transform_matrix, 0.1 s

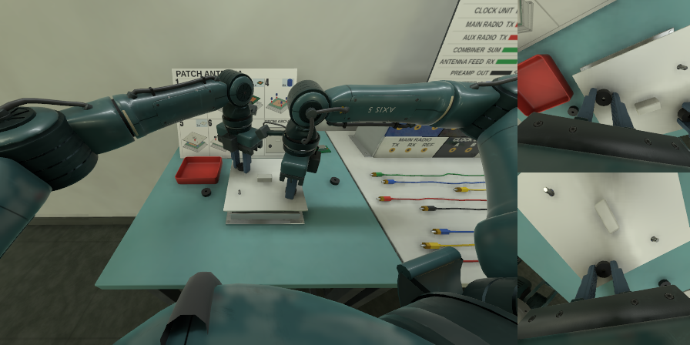R 365 -181 877, 0 0 -100, 82 -57 0, 25. L 489 -83 876, 0 0 -100, -78 -62 0, 27. Base. Head -16 42. Camera 110 -23 1193, 71 -21 -67, -28 -96 0
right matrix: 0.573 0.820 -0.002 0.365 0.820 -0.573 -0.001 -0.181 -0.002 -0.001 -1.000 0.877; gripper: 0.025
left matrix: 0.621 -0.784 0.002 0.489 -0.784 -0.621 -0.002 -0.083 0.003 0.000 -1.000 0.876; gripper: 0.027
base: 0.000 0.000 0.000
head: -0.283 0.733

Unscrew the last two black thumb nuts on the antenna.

right matrix: 0.556 0.831 -0.002 0.365 0.831 -0.556 -0.001 -0.181 -0.002 -0.001 -1.000 0.877; gripper: 0.020
left matrix: 0.634 -0.773 0.002 0.489 -0.773 -0.634 -0.002 -0.083 0.003 0.000 -1.000 0.876; gripper: 0.020
head: -0.280 0.733
